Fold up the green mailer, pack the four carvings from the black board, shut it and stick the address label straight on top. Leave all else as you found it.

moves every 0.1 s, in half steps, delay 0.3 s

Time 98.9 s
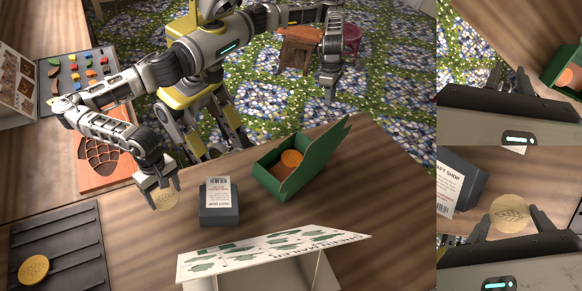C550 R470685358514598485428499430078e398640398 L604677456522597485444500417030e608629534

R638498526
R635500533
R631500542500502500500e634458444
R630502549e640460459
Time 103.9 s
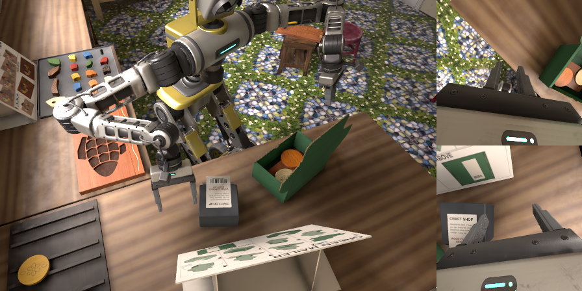C550 R468687351510589456403499475089e396644402 L604677456521597485444500417030e608629534

R371506457496508497500e487518560
R371508457496508497500e492510543
R372508459496508500500e496508530
R370506460496506500500e498506517
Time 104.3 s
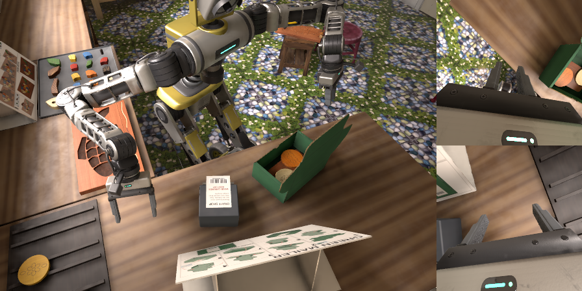C550 R439688342508588453402498481089e388650422 L604677456521597485444500417030e608629534

R372506459495506498500e500504504
R372506459496508500500e502504492
R371506457496508500500e505502477
R371506457496508500500e507498464
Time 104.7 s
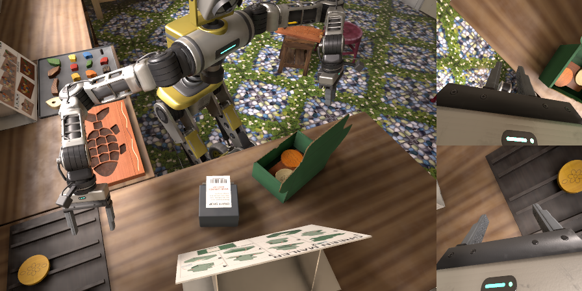C550 R411690333507586450401500486089e387652429 L604677456521597485444500417030e608629534

R382504460496508500500e510494456
R427502476
R476500490
hold
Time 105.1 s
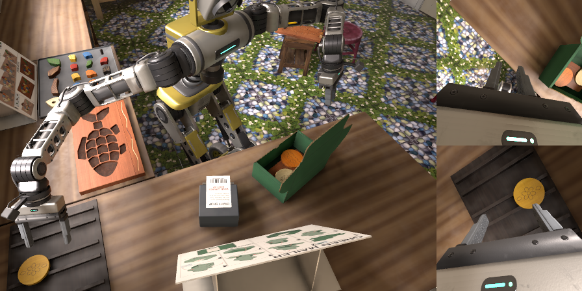C550 R383692324505585447400501491089e388652425 L604677456521597485444500417030e608629534

hold
hold
hold
R502526478500500500513
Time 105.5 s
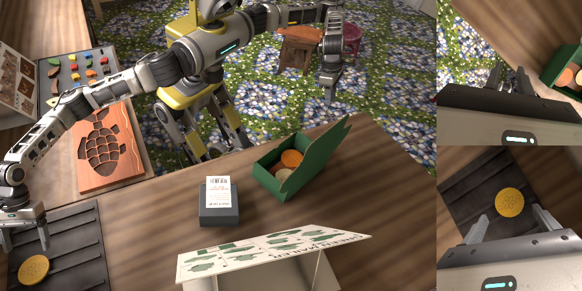C550 R373692321504584446400500493089e389652420 L604677456521597485444500417030e608629534

R504550461
R505554459
R502546467
R501534477
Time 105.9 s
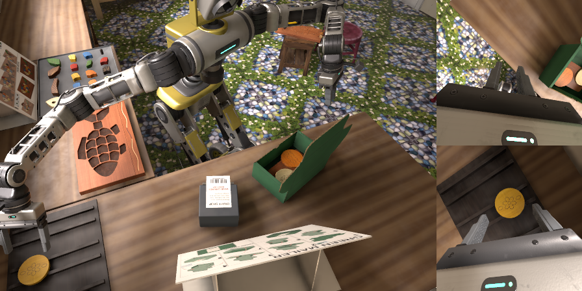C550 R373694320504584446400500493091e390652419 L604677456521597485444500417030e608629534

R500524484
R501512493
hold
R500500500
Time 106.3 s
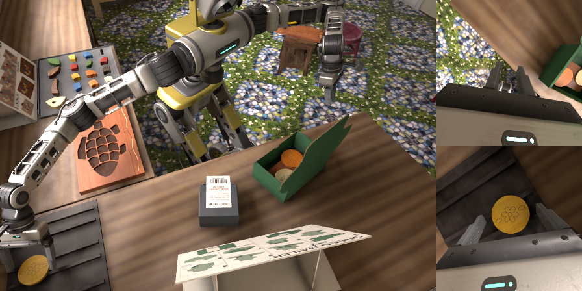C550 R374704312504584446400500493102e393653410 L604677456521597485444500417030e608629534

hold
R500500500500500500470
hold
hold
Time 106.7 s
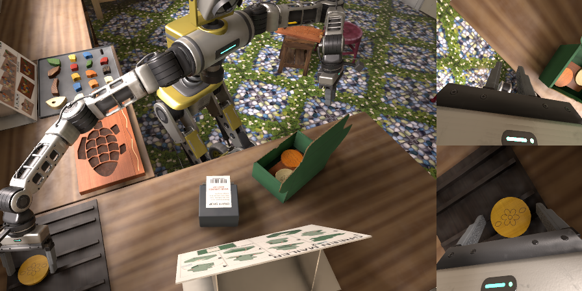C550 R374706311504584446400500493102e394653409 L604677456521597485444500417030e608629534

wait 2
R500500500500500500493
R500494500500500500504
R500462500
R500428500
R511416503
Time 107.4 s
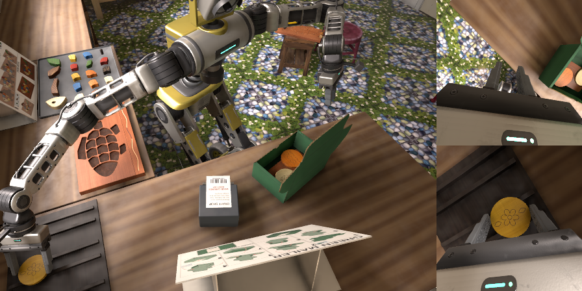C550 R374706311504584446400500493078e394653409 L604677456521597485444500417030e608629534

R526426511500498500500
R562454525500496500500e485502538
R599480539500494500500e484516550
R619494546500494500500e486514549
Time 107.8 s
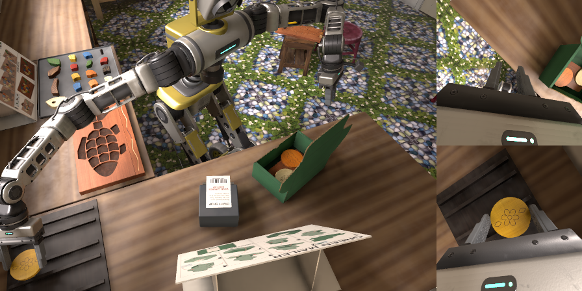C550 R375693311504584446400500493078e392649410 L604677456521597485444500417030e608629534

R627498548502492499500e490510540
R629500552502492499500e493506529
R629500552502492499500e495500519
R629500552502492499500e498500505
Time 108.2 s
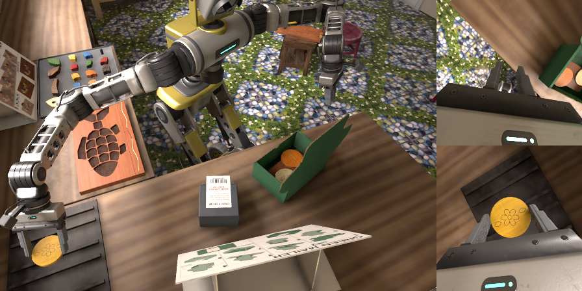C550 R394686319505584446401499490078e389651420 L604677456522597485444500417030e608629534

R628500550502492499500e502500492
R630500549501492497500e505496479
R631500551501492497500e508494466
R629498552502492499500e513486449
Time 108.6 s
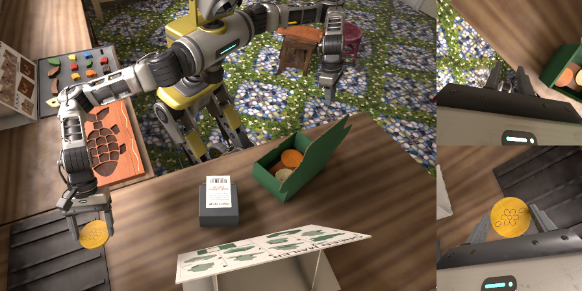C550 R421686330507584447401499485078e388651424 L604677456521597485444500417030e608629534

R628498550502492499500e521478434
R628498550502492499500e531474419
R628498550502492499500
R627498551502492499500
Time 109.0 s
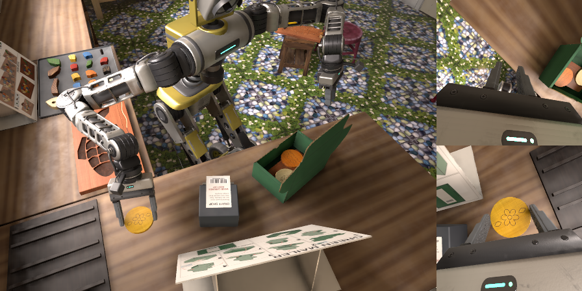C550 R449685340511584447402499479078e390649417 L604677456522597485444500417030e608629534

R627498551500492500500
R627498551500492500500
R625498552502492499500
R622498556503490501500e638434419
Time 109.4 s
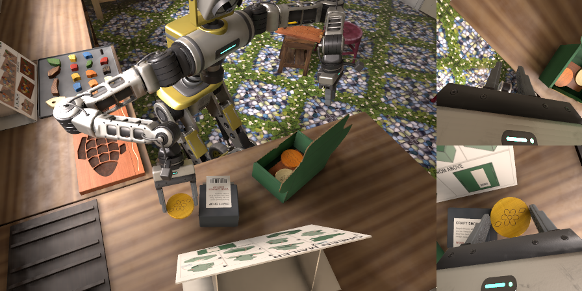C550 R477685351514585448404500474078e399641396 L604677456522597485444500417030e608629534

R622498560502486499500e643440439
R622500567502482499500e646456458
R621500570502478499500e645464477
R620500573503476501500
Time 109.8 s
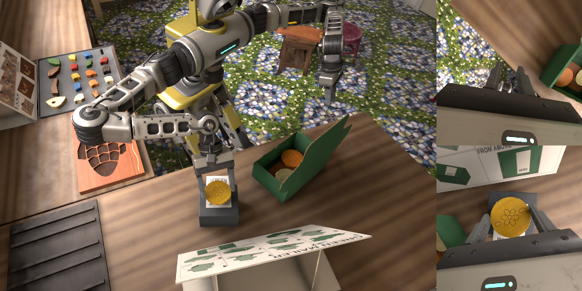C550 R504685363516585450405499468078e426626375 L604677456522597485444500417030e608629534

R619500574503476501500
R617502575504476498500
R617502575504476498500e620496527
R618500577502476499500e616496536
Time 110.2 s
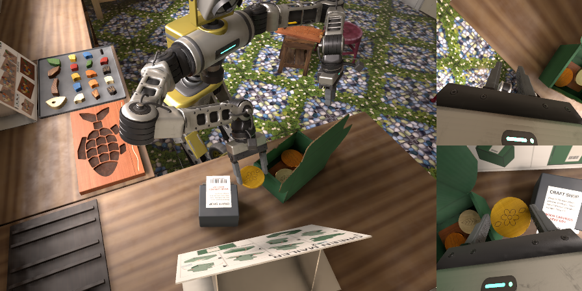C550 R531685378523586453411499454078e458618369 L604677456522597485444500417030e608629534

R609498570500476500500e603502541
R567500543502484499500e558504527
R524500514
hold
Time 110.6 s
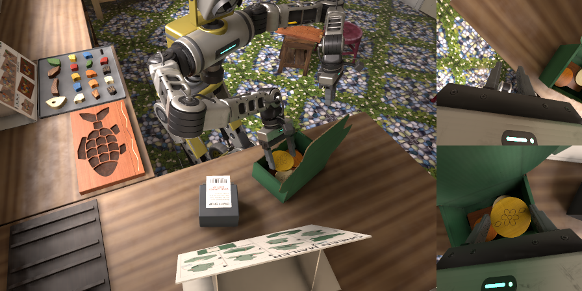C550 R556685394530586460420500440078e485617374 L604677456522597485444500417030e608629534

hold
hold
hold
R499534498
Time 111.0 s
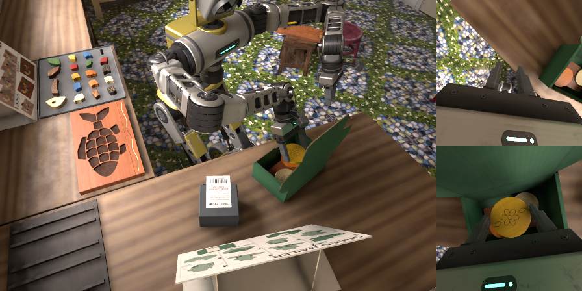C550 R565686400533587463425500434078e492617377 L603677456522597485444500417030e608629534

R499568498498500501500
R499578498
R500566500
R500548500e507526501
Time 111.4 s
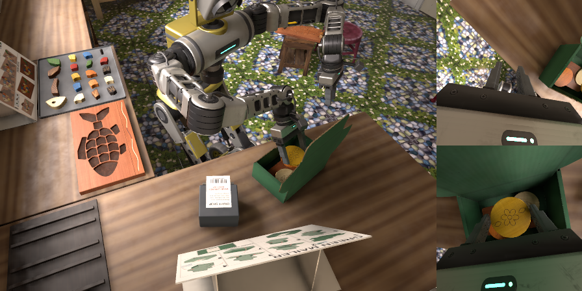C550 R565691400533587463425500434078e493619377 L604677456522597485444500417030e608629534

R500532500e505512502
R498516501
hold
hold
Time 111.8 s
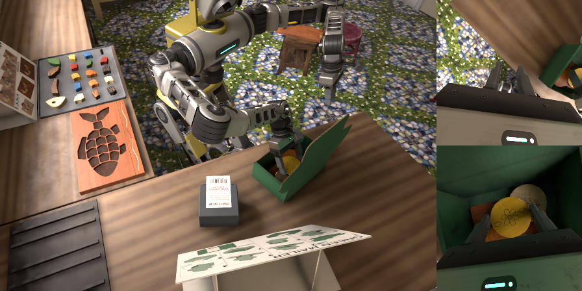C550 R565703399533586462425500434078e496627377 L604677456521597485444500417030e608629534

R500500500501500502510 L479464466495486503540
R500498500 L456426433491474505540
R499496498 L447412420489470506525
R500492500 L448414422489470506500
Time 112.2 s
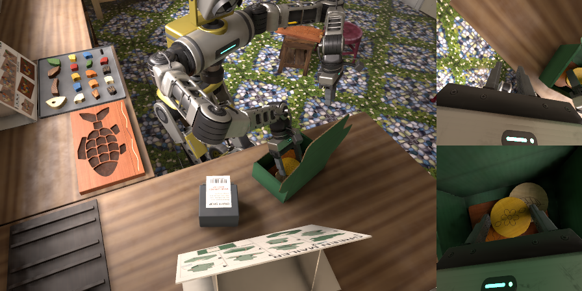C550 R565704400533586462425499434084e496628378 L602674453521597485448498415051e609628531

R503480501 L448414422487470505500
R499462498 L447414420487470505500
R493434495 L448414422488470507500
R480414488503498501500e458446487 L449414421489470506500
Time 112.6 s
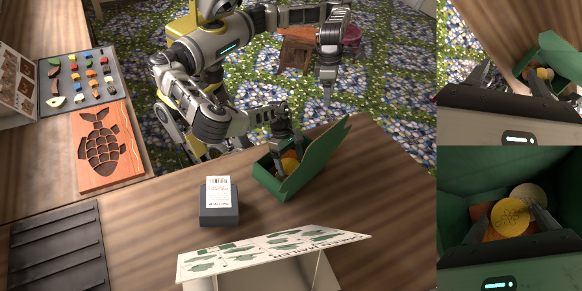C550 R565703400532587462425499434088e496627378 L592657438521596482466490407076e608622515

R445430471506492506500e423452472 L457422419489472504500e450446422
R409458452509486511500e385474461 L466434414489474504500e446452427
R389478440511484512500e359490464 L484456406490478503500
R382486435512484514500e347500475 L504476400493482504500
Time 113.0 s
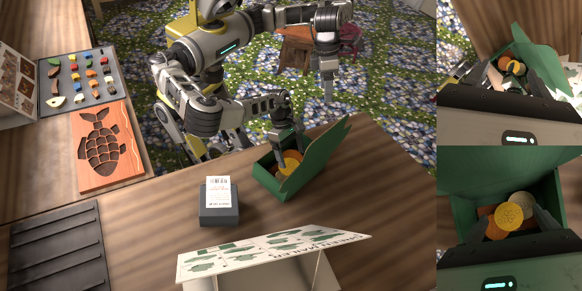C550 R561688398533587464426500433088e491620376 L581638421521595479488481403076e601611496

R380488436512484514500e347510491 L516488397493484504500
R386488439509484513500 L521492397492486502500
R414492456508488510500 L517496424493490499500
R446496473504492507500 L513498454495494498500
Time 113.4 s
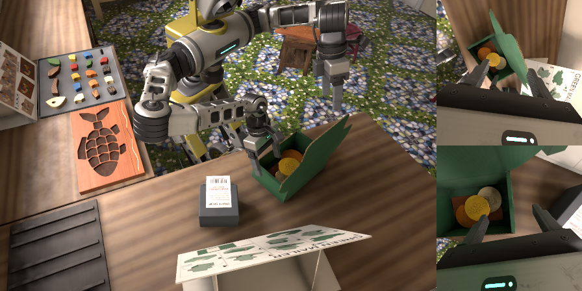C550 R537683385528593475434499425088e462616369 L578630400521595477505476403076e588603479

R464496481503496505500 L512500468497496499500
R468496483503496505500 L509500470497496499500
R467498482503496505500 L506498469497496499500
R467498482503496505500 L508496468
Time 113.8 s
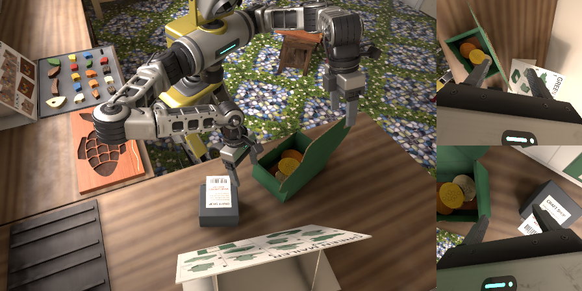C550 R521681376525595481441499419088e438620371 L581629386522594475513472405076e575603467

R469496481503496505500 L508498468498496501500
R474496487 L504500477
R487498493
R497500499500500500500 L504498498499500498500
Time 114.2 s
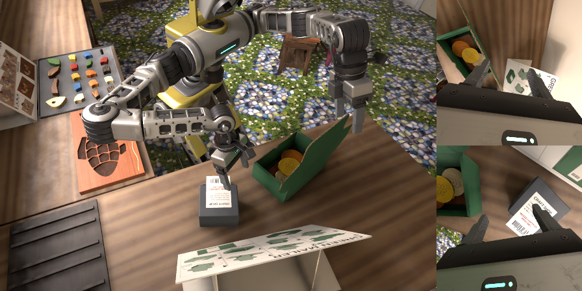C550 R514681373522596484444499417088e431623373 L582629379522594475515471405076e565603460

hold
hold
L498514501
L498530501
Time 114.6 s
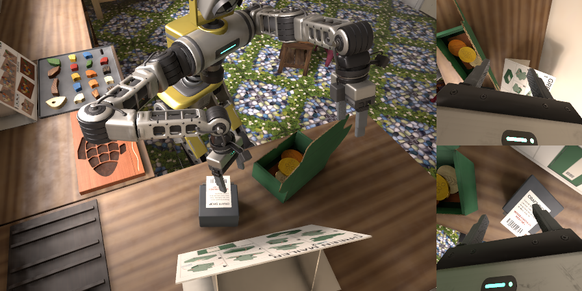C550 R511680371521597485444499417088e428624374 L583629377523594475516471406076e554604456

L501538502
L496536502
L491524509501500502500
L486514517
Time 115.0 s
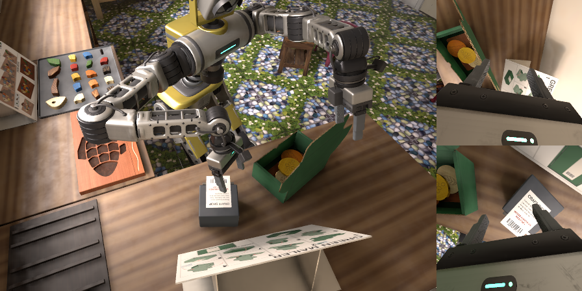C550 R511680371521597485444499417088e428624374 L583634377523594474516470406076e564606459

L485514518502500504500
L483510519503500505500
L482506521505500504500
L482506521505500504500
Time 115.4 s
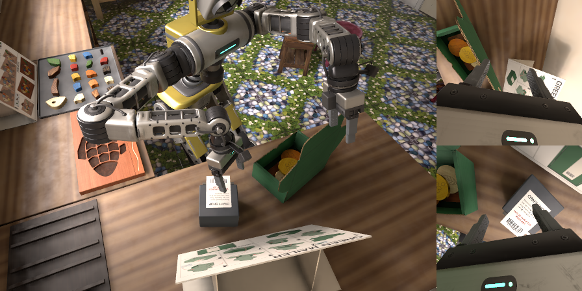C550 R511680371521597485444500417088e428624374 L580637379522594475516471406076e570607461

L484508520505500504500
L482512521506498506500
L480528529509484511500
L477544538511470519500
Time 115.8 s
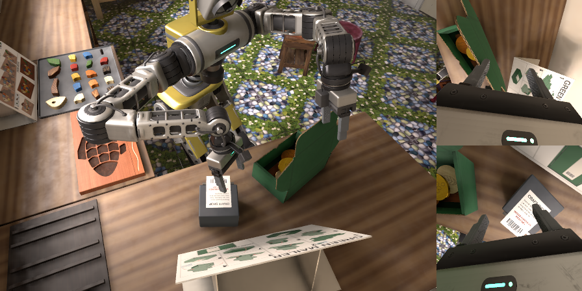C550 R511680371521597485444500417088e428624374 L576639384519596478517475405076e575608465

L485558536512464521500
L494566526512464518500
L504570516513464516500
L513568507513464516500
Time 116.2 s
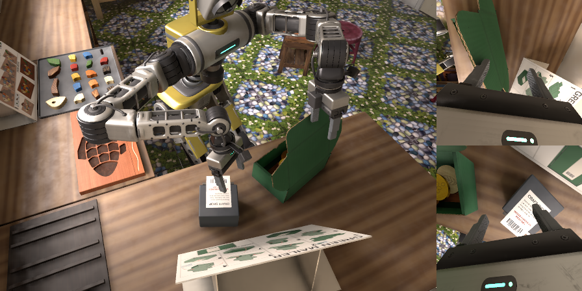C550 R511680371521597485444500417088e428624374 L572646391512598486534483407076e579610466

L520564496510468510500
L525558486506474506500
L517536486502484504500
hold
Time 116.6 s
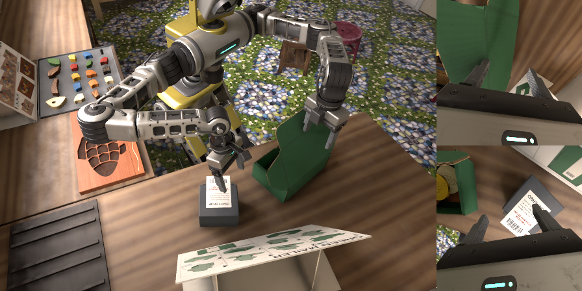C550 R511680371521597485444499417088e428624374 L574660393502600498559497419076e581618465

hold
L498500501
hold
hold
